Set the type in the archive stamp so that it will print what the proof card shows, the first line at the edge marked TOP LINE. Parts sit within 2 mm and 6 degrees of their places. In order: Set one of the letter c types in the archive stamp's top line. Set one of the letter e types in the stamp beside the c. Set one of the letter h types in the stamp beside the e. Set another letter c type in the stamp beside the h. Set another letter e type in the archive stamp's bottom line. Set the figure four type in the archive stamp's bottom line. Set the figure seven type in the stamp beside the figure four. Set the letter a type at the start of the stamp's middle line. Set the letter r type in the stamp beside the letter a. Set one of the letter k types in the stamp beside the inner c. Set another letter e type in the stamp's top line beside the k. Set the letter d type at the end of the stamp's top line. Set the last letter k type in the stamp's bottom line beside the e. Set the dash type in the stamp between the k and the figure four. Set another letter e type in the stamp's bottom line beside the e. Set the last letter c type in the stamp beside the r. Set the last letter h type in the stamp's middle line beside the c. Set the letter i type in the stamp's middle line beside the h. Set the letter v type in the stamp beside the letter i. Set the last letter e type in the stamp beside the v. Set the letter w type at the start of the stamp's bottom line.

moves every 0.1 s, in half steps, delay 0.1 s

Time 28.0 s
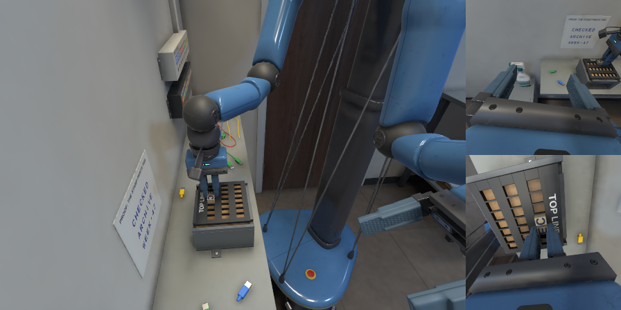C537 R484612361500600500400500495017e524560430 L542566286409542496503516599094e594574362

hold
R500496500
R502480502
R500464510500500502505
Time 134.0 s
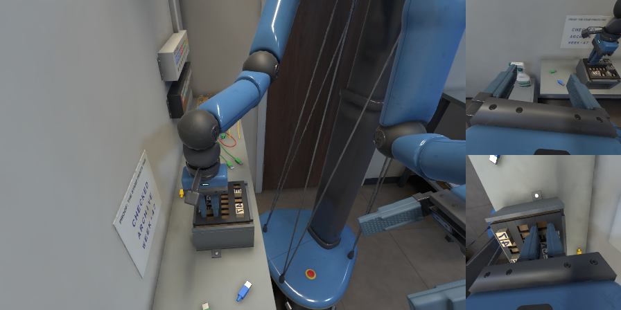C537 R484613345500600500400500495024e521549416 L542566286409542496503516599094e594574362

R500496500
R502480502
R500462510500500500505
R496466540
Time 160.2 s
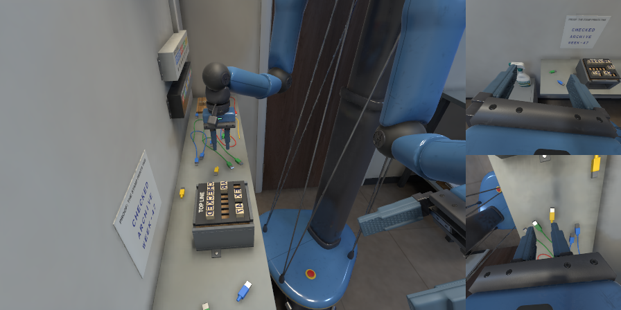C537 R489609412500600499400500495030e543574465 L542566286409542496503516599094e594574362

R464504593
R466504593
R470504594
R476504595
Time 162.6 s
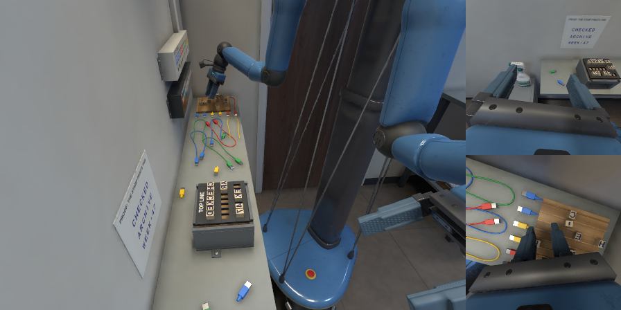C537 R470617541459590488456492590030e542573482 L542566286409542496503516599094e594574362

R445512556486526507500
R457522532495510503500
R477530512
R492522500
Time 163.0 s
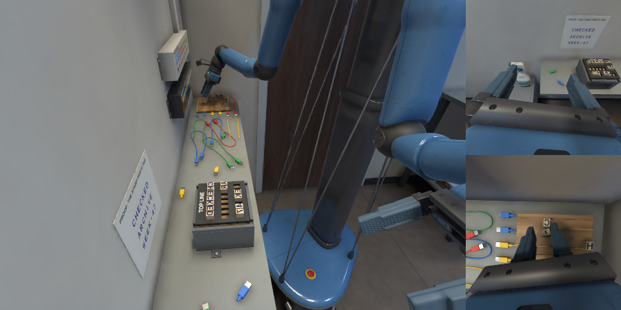C537 R461622552452587487474500597030e535571493 L542566286409542496503516599094e594574362

hold
hold
hold
R500512500
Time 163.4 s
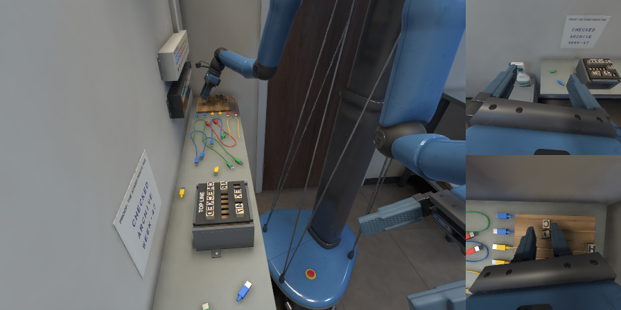C537 R460623552452587487474500596030e534570494 L542566286409542496503516599094e594574362

R500524500
R500524500
R500516500500500500483
R500510500
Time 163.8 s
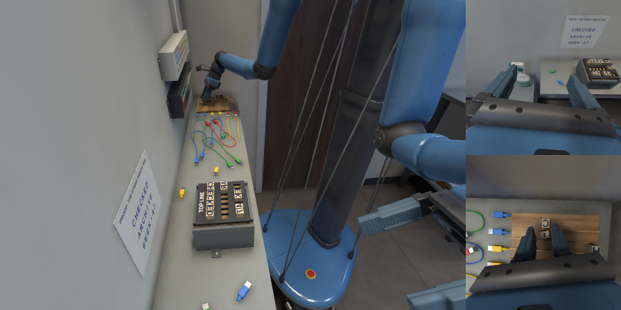C537 R460628552452587487474500596030e534570494 L542566286409542496503516599094e594574362

R500506500
hold
hold
hold
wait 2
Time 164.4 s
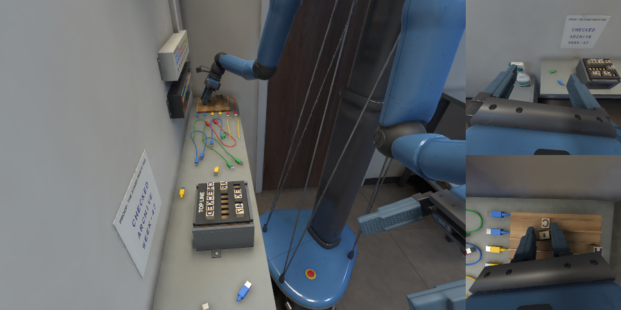C537 R460629552452587487474500596030e534570494 L542566286409542496503516599094e594574362

hold
hold
hold
R500488500
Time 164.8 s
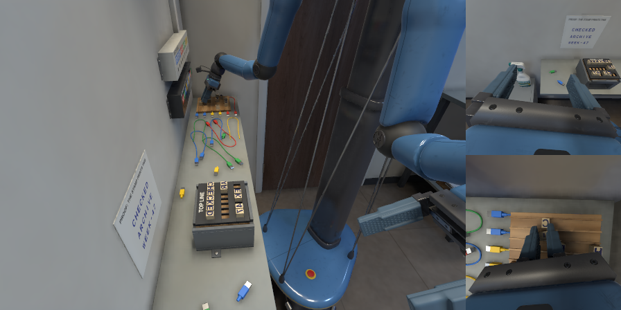C537 R460629552452587487474500596017e534570494 L542566286409542496503516599094e594574362

R500472500
R500460500
R505452497
R533456480500490498500
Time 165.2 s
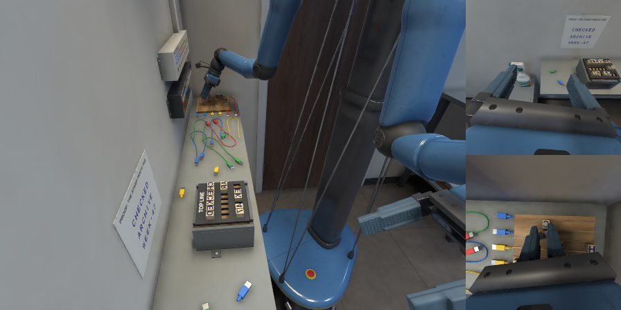C537 R460622552452587487474500596017e534570494 L542566286409542496503516599094e594574362

R558466459503480495500
R550478429506468493500
R533486401506460491500
R519492388504456491500
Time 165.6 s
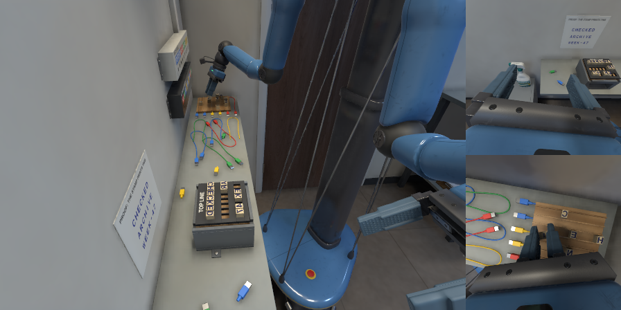C537 R470615540458589482457498590017e539573487 L542566286409542496503516599094e594574362

R511494386504456493500
R509492386501456494500
R509490386499454496500
R509490386497454495500
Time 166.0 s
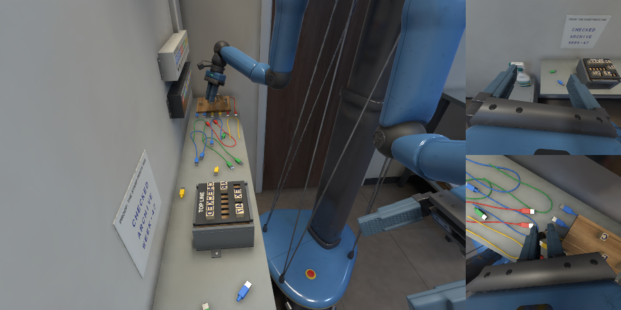C537 R472613515471592473430498571017e545574477 L542566286409542496503516599094e594574362

R511492386496456497500
R511492386496456499500
R509490386494454499500
R509490387492454500500
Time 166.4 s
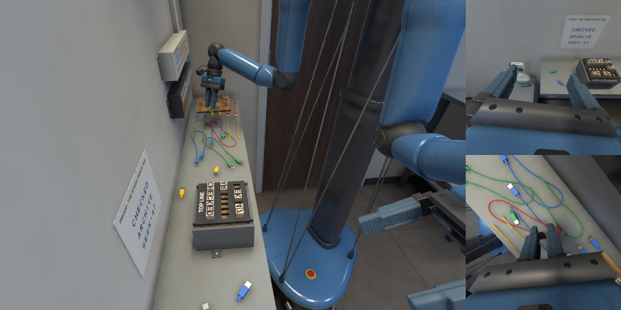C537 R475611490483592464410501543017e551574471 L542566286409542496503516599094e594574362

R509492386489456502500
R509492386489456502500
R509492386489458504500
R509496386489466504500
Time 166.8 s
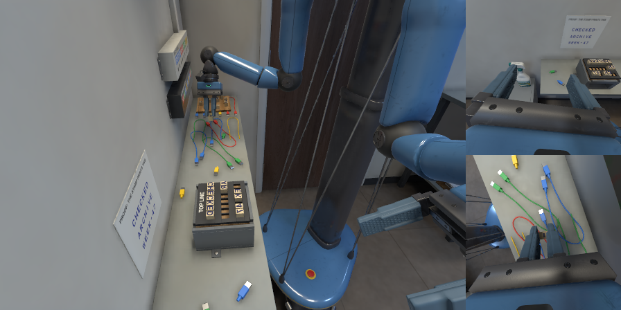C537 R477609465497589455401501511017e554574471 L542566286409542496503516599094e594574362

R509498387489476502500
R511498388494486501500
R515498389
R521500390
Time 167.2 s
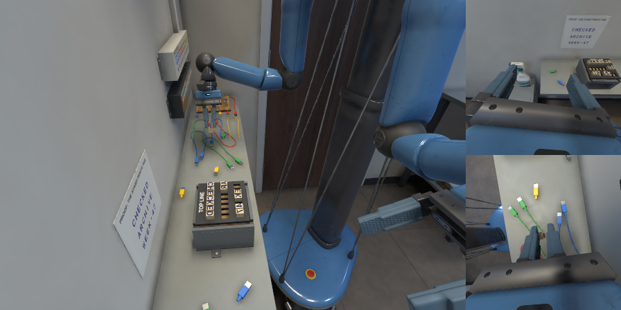C537 R479609440503587451400500495017e555574472 L542566286409542496503516599094e594574362

R529500392
R534498393
R538496396
R538492397
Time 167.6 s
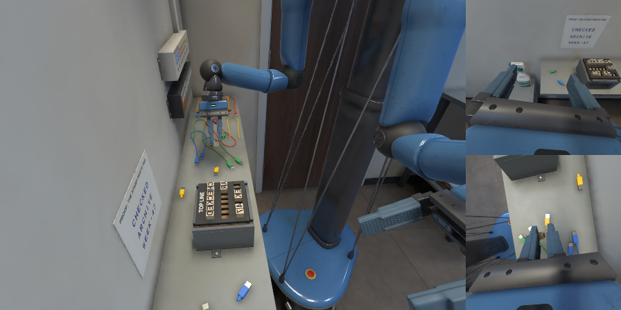C537 R486609416503587451400500495017e557574475 L542566286409542496503516599094e594574362

R536488395
R532480394
R528474394
R522474392
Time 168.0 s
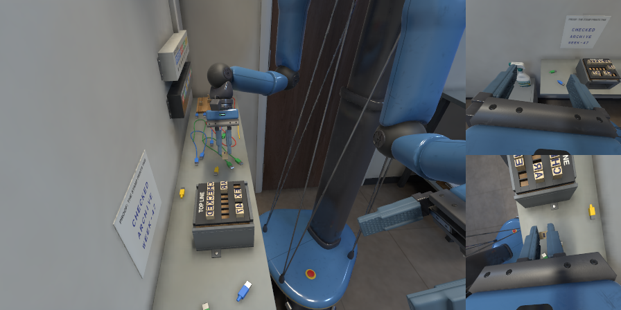C537 R494605394502587451400500495017e552574474 L542566286409542496503516599094e594574362

R520478392
R521486390
R520494392
R519498398
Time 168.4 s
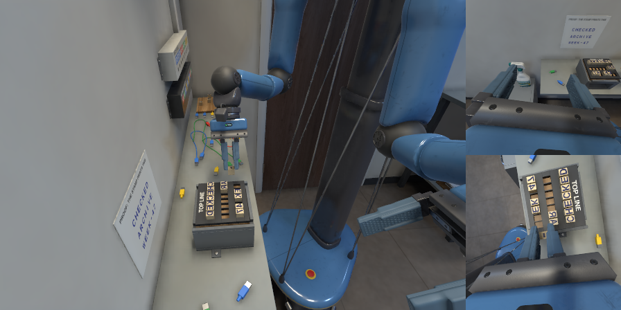C537 R498602370503587451400500495017e543574463 L542566286409542496503516599094e594574362

R517502408
R513506427
R509506449
R505504475
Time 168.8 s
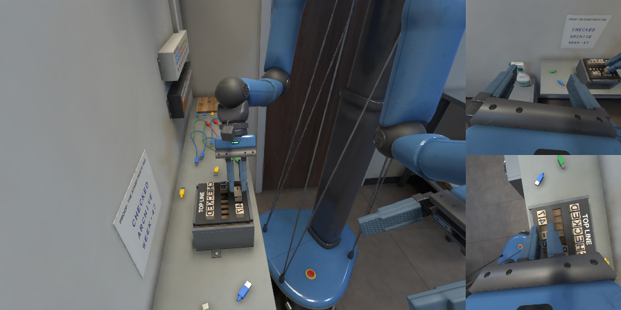C537 R502603352503587451400500495017e538571450 L542566286409542496503516599094e594574362

hold
hold
hold
R498512500
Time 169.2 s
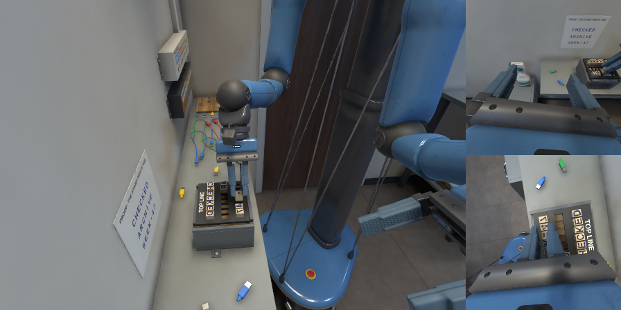C537 R502603350503587450400500495017e537570448 L542566286409542496503516599094e594574362

R498524500
R500522502
R500516502
R500514502
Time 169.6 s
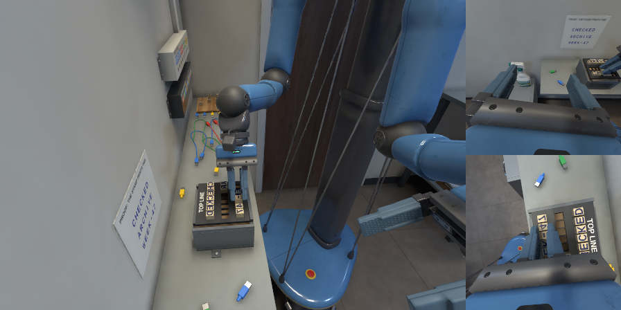C537 R502607350503587450400500495017e537570449 L542566286409542496503516599094e594574362

R502510500
R500506500
R500502500
hold
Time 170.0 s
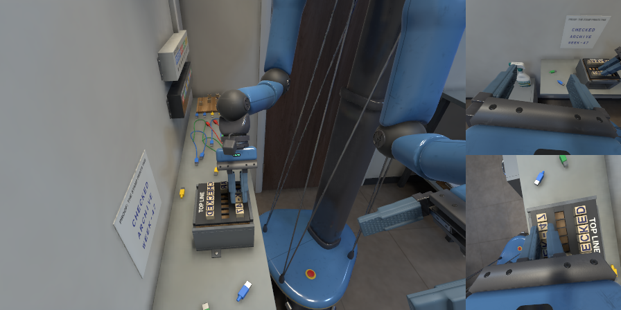C537 R502609350503587450400500495017e537571449 L542566286409542496503516599094e594574362

hold
R500502500
R500506500500500500510
R500504500500500500508
hold
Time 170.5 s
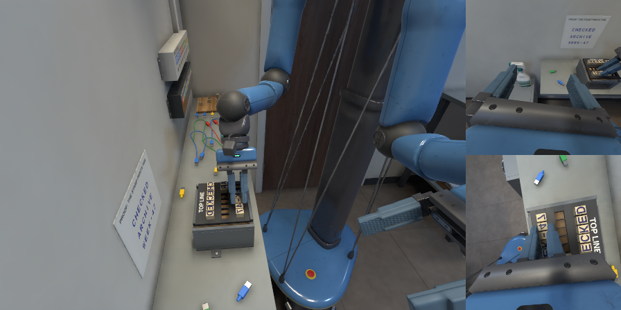C537 R502610350503587450400500495017e538571449 L542566286409542496503516599094e594574362

hold
R500496502
R501480506
R499468516500500500505
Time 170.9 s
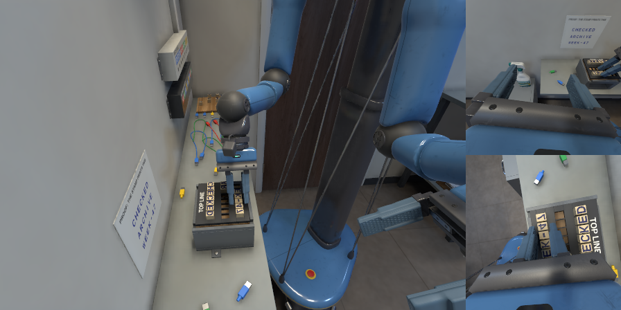C537 R502610350503587450400500495025e538571449 L542566286409542496503516599094e594574362

R497474546500504498500
R496488581503506496500
R493498601505510495500
R492502607507514493500
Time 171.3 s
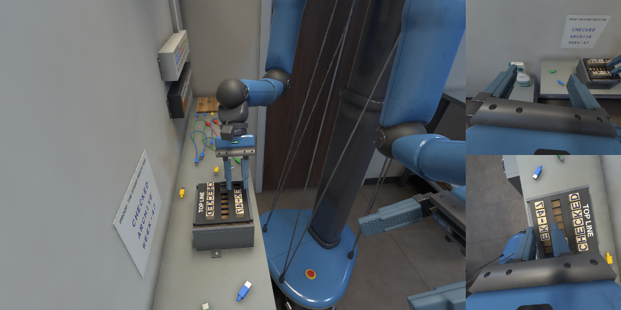C537 R501605360502587451400501498030e540572456 L542566286409542496503516599094e594574362

R492506607508518491500
R492510607508518491500
R490514606510518492500
R486518605510518492500
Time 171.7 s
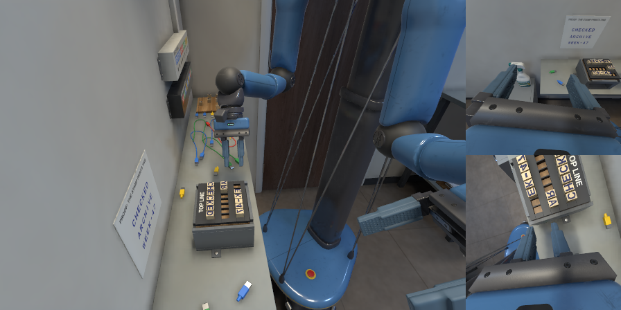C537 R500606384502589455401507510030e548574470 L542566286409542496503516599094e594574362

R473516603510516492500
R459510600510516492500
R448508595509518494500
R442506592509518494500
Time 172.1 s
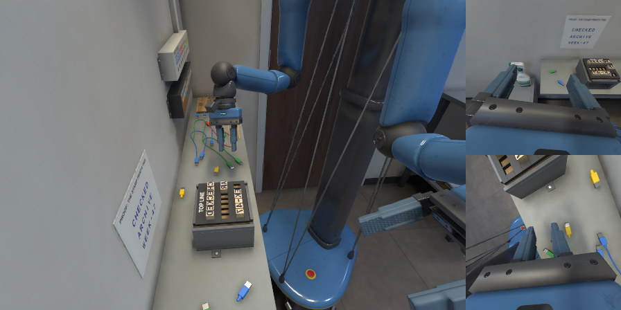C537 R494609407502592461404512523030e555574476 L542566286409542496503516599094e594574362

R446504595509518494500
R455504599509518494500
R475504603509518494500
R492506607509518496500
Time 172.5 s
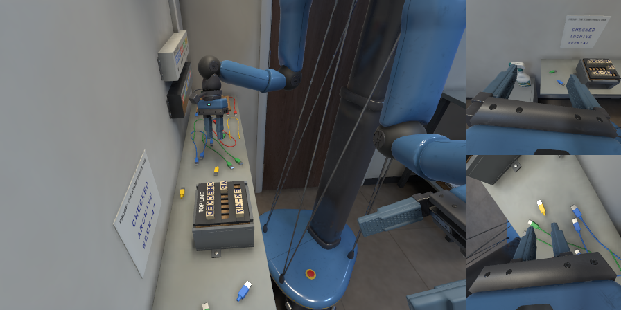C537 R483610428502594466408515537030e555574474 L542566286409542496503516599094e594574362

R502508609509518496500
R506508609509520494500
R506508609509520494500
R504510609511518496500
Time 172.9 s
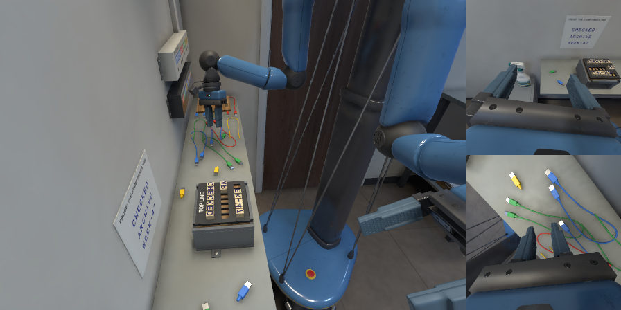C537 R482611451501596471415516551030e559574473 L542566286409542496503516599094e594574362

R502510611511518496500
R504510611509518496500
R502510611509518496500
R502510611509518496500
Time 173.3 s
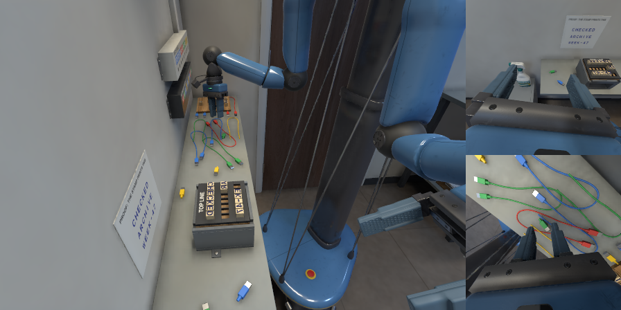C537 R483613475501597477424515563030e558574470 L542566286409542496503516599094e594574362

R502508611511518496500
R502508611511520496500
R500510608509520498500
R498508606509518498500
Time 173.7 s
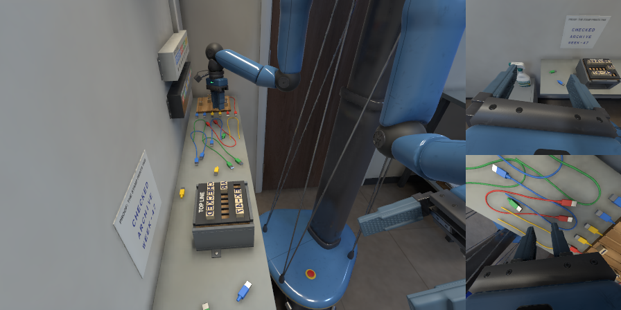C537 R484615499501599483434513574030e552574471 L542566286409542496503516599094e594574362

R500508606511518498500
R503508605511518498500
R513508603511520498500
R523508605511520498500
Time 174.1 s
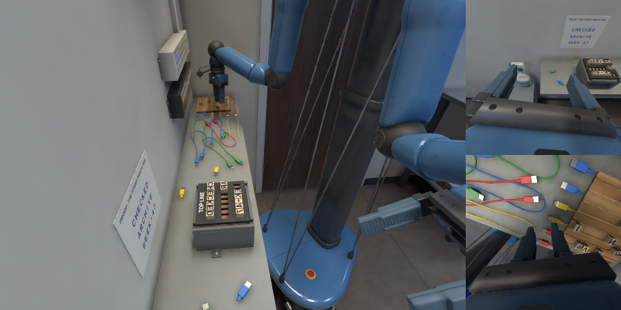C537 R484617522500599489446509583030e544574477 L542566286409542496503516599094e594574362

R518508608509518498500
R508506610508518500500
R498508610510520500500
R494510609510518500500
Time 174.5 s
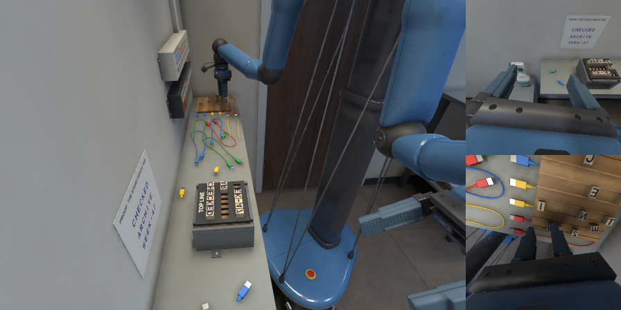C537 R488618545500600495458505591030e538572487 L542566286409542496503516599094e594574362

R491512604506514499500
R493516594504508499500
R494526566
R497532534
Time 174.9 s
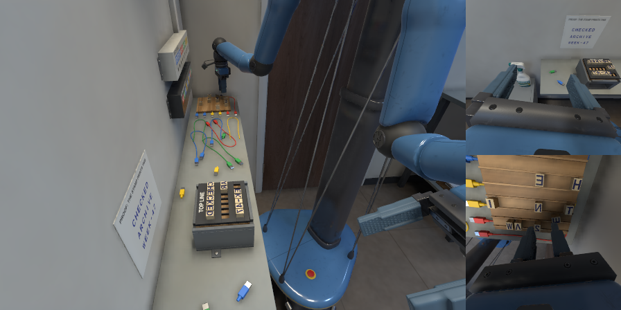C537 R487622567500600499468501595030e530567501 L542566286409542496503516599094e594574362

R499520514
R499504504
hold
hold
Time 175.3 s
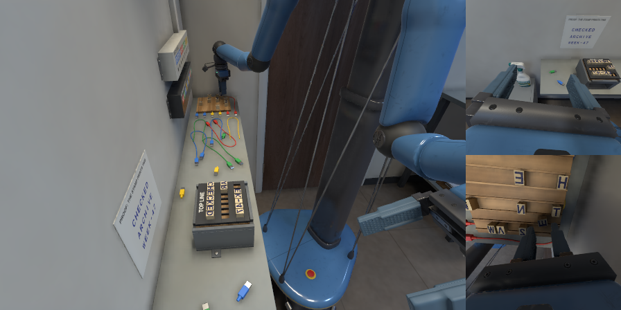C537 R486626572500600500468501595030e529566505 L542566286409542496503516599094e594574362

R500512502
R498524502
R498524500
R500518500500500500483
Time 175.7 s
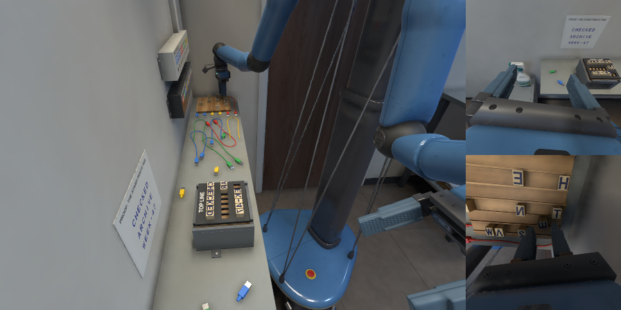C537 R486629572500600500468500595030e529566505 L542566286409542496503516599094e594574362

R502510498
R500504500
R500502500
hold
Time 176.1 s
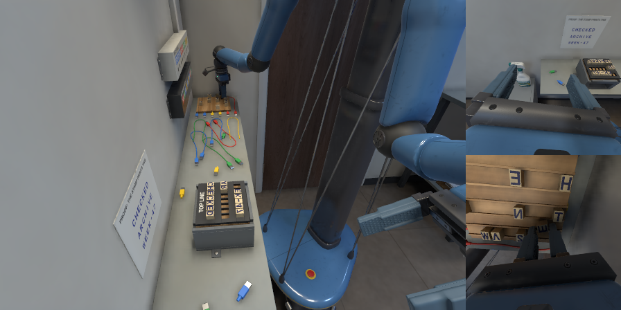C537 R486631572500600500468500595018e529566505 L542566286409542496503516599094e594574362

hold
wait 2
R500478500
R501454496
R501444474500496500500
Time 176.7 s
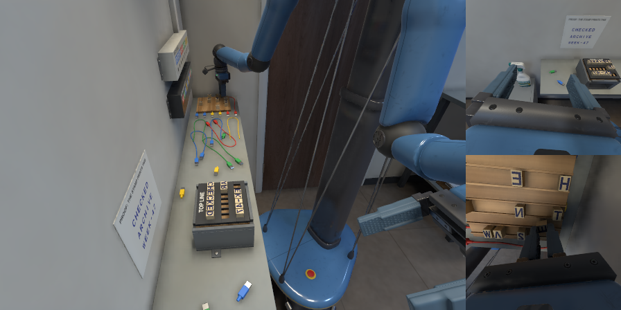C537 R486628572500600500468500595017e529566505 L542566286409542496503516599094e594574362

R503444446500492500500
R507462418500486500500
R509480400500482500500
R508490391498480500500
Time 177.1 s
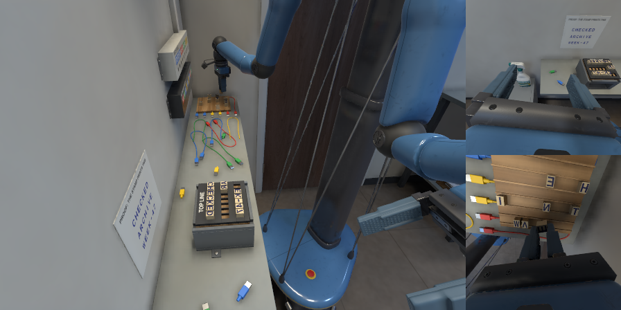C537 R487618558500600501461499592017e533570496 L542566286409542496503516599094e594574362

R506492391498480500500
R500494392498480500500
R491494394498480500500
R480492398498480500500
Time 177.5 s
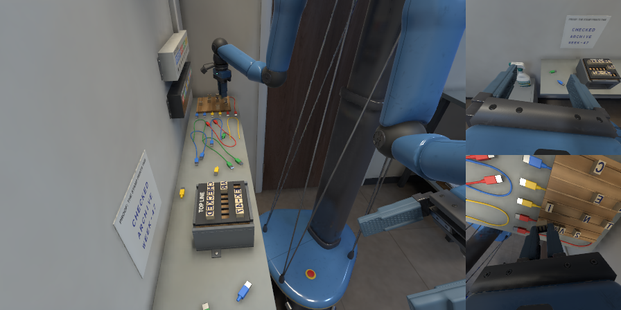C537 R488616535500600500448500585017e542574480 L542566286409542496503516599094e594574362

R472492400498480500500
R480494402498480500500
R490494402500480500500
R497492397500480502500
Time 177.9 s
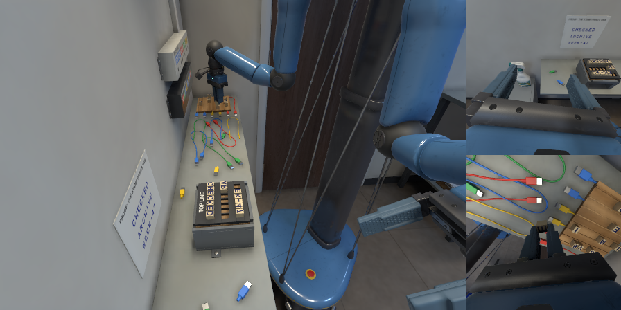C537 R483615513500600500435500576017e548574473 L542566286409542496503516599094e594574362

R498492393498480502500
R498492393498480500500
R496492391498480500500
R494492391498480500500
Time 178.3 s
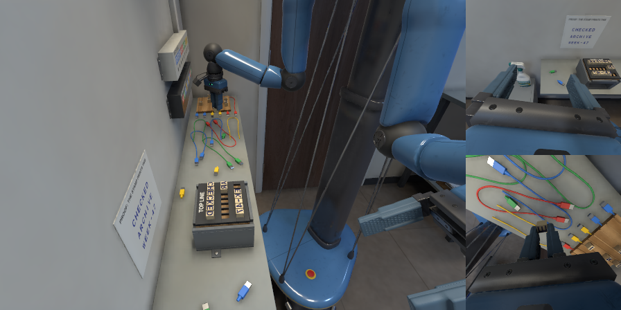C537 R483612490500600501424499566017e557574470 L542566286409542496503516599094e594574362

R494492391498480500500
R494494391498480500500
R493494394498480500500
R490496412498484502500
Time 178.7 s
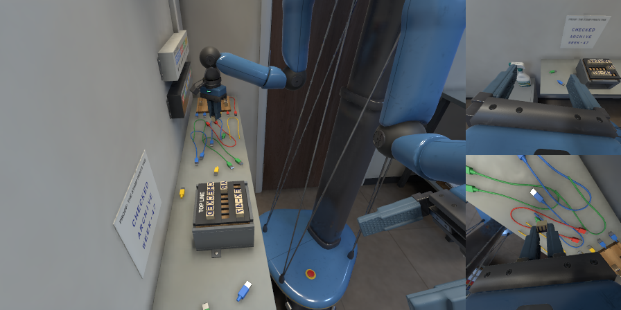C537 R482611466500600501415500553017e559574473 L542566286409542496503516599094e594574362

R488498432498488500500
R485498444498490500500
R487498442498490500500
R498498422498486500500
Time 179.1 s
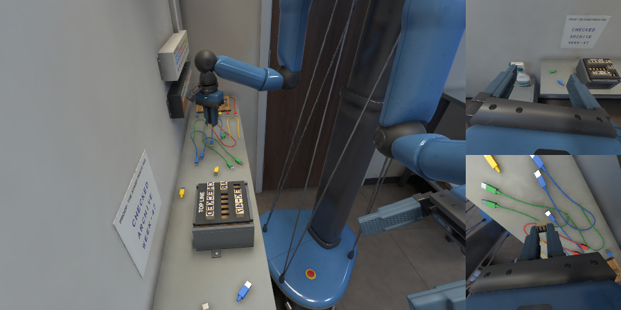C537 R479610451500600500411500545017e553574473 L542566286409542496503516599094e594574362

R510498402500482500500
R522498396500480502500
R534498397498480502500
R549498404498480500500
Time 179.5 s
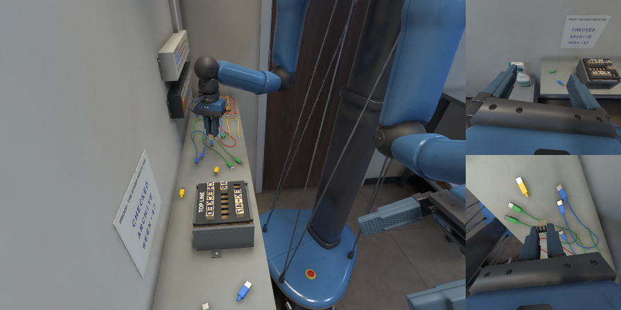C537 R482610430499600501405499532017e547574471 L542566286409542496503516599094e594574362

R559498412498480500500
R561496413496480501500
R556492407496480501500
R541486402496480501500
